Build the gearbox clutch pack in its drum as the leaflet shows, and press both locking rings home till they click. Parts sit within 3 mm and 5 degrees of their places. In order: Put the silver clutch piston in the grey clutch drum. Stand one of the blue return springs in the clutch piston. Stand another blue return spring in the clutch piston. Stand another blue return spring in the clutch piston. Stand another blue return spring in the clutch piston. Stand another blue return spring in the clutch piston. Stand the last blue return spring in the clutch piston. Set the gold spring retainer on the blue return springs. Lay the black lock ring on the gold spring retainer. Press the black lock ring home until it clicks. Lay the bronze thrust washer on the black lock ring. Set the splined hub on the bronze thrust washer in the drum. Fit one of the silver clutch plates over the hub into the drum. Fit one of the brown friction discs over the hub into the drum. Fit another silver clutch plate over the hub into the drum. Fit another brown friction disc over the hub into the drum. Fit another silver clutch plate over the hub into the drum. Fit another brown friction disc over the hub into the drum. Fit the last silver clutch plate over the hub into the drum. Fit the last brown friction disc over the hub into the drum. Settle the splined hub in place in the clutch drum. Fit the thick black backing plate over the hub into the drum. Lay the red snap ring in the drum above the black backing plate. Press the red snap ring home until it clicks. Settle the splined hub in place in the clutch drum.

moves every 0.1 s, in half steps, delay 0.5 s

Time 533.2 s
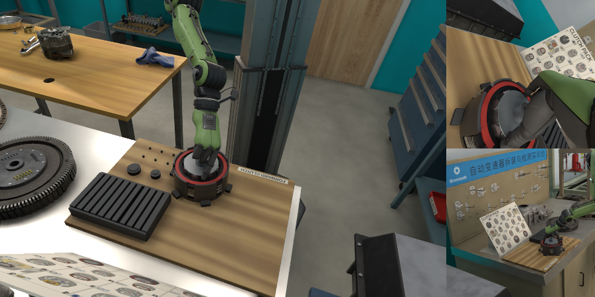C542 R497636379475596491526498403060t519494624i513594627m506545563r490543555e476563469

hold
R501504502499498498500t485543497i506465499
R501506502499502496500
R501506502500506494500t484543497i505465499
R503506503502506496500
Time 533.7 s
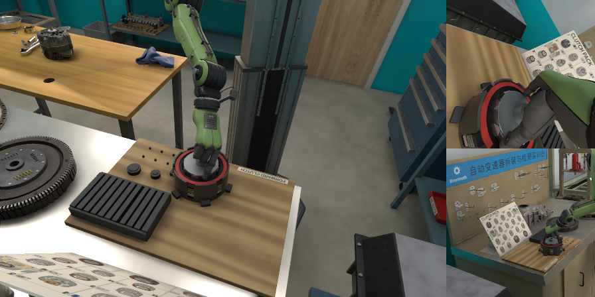C542 R497636379473596490528498404060t520494624i514593627m506545563r490543555e476563469

R503506503502506496500
R503508503500504494500
R503508503500502497500
Rt492543498i502466499
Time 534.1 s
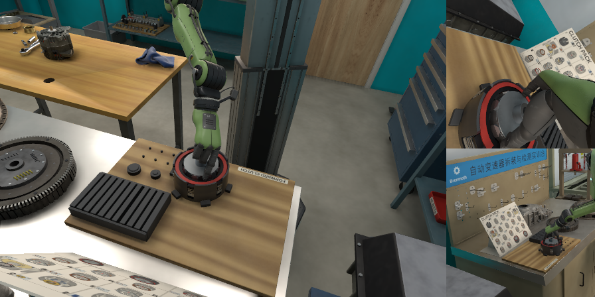C542 R497636378476597491525497403061t518493624i516593627m506545563r490543555e476563469

hold
hold
Rt496522502i500483501
Rt499500500i499500500
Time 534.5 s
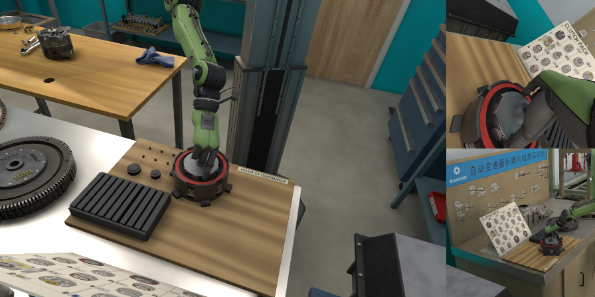C542 R497636378480598493518497402061t513493624i518593627m506545563r490543555e476563469

Rt500499500i500501500
R502506506501496502500t499498500i500503500
Rt499498500i501503500
Ri501502500
Rt499499500i501502500
Rt500499500i502502500
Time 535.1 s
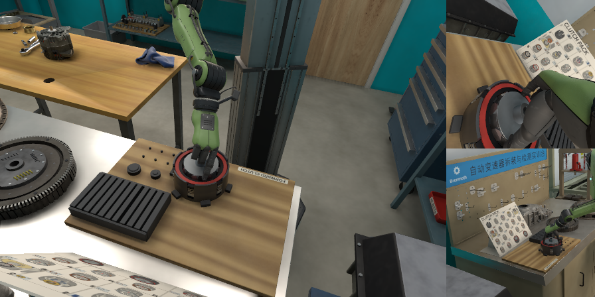C542 R497636378479598493518497402064t514491623i517594627m506545563r490543555e476563469

hold
hold
R503500500
R503496500i503502500
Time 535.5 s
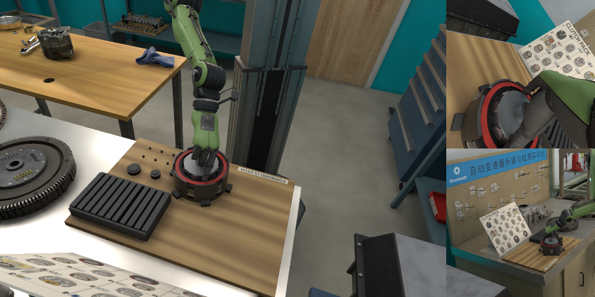C542 R497637379479598493519497402069t513488623i517598626m506545563r490543555e476563469

R503490500
R501478502
R500466500500500503500
R500458500t501500500i497502499m500499505r500498505
R500456500t501501500i496504498m500498507r500499505
R501456502498500501500t502501500i496504498m500498507r500499505
